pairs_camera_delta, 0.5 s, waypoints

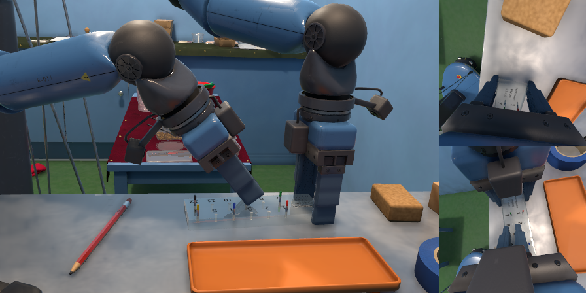R 38 57 581, 57 73 37, 18 33 -93, 13. L 128 78 596, -4 95 32, 18 33 -93, 60. Camera 276, 4 -95 -32

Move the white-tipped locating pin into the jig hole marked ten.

R: position x=+1 y=+0 z=+0 rotation rx=+0.1 ry=+0.0 rz=+0.0 grip=-13 | L: position x=+0 y=+3 z=+1 rotation rx=+0.0 ry=-0.2 rz=+0.0 grip=-10
